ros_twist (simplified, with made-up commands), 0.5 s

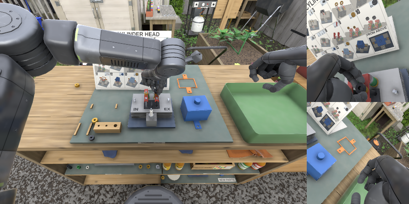R 369 -327 248, 0 -1 -100, 97 26 0, 9, tips 17 29 107, 18 64 108, 6 44 74, -10 40 66, -21 39 59. L 462 -17 146, 0 0 -100, -91 -42 0, 14, tips 15 -31 124, 23 -61 125, 6 -60 124, -10 -40 59, -21 -40 54. Base. Head 0 45. Camera 70 -4 495, 68 0 -73, 0 -100 0

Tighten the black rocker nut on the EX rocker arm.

right_twist: {linear: {x: 0.001, y: 0.000, z: 0.000}, angular: {x: 0.00, y: 0.00, z: 0.00}}
right_gripper: {position: 0.009}
right_thumb: {thumb_x: 0.000, thumb_y: 0.000, thumb_z: 0.000}
right_index: {index_x: 0.000, index_y: 0.000, index_z: 0.000}
right_middle: {middle_x: 0.000, middle_y: 0.000, middle_z: 0.000}
right_ring: {ring_x: 0.000, ring_y: 0.000, ring_z: 0.000}
right_little: {little_x: 0.000, little_y: 0.000, little_z: 0.000}
left_twist: {linear: {x: 0.000, y: -0.001, z: -0.001}, angular: {x: -0.01, y: 0.01, z: -1.96}}
left_gripper: {position: 0.000}
left_thumb: {thumb_x: 0.000, thumb_y: -0.002, thumb_z: -0.002}
left_index: {index_x: 0.000, index_y: 0.000, index_z: 0.000}
left_middle: {middle_x: 0.000, middle_y: 0.000, middle_z: 0.000}
left_ring: {ring_x: 0.000, ring_y: -0.003, ring_z: -0.003}
left_little: {little_x: -0.001, little_y: -0.002, little_z: -0.002}
cmd_vel: {linear: {x: 0.000, y: 0.000}, angular: {z: 0.000}}
head: {pan: 0.00, tilt: 0.00}
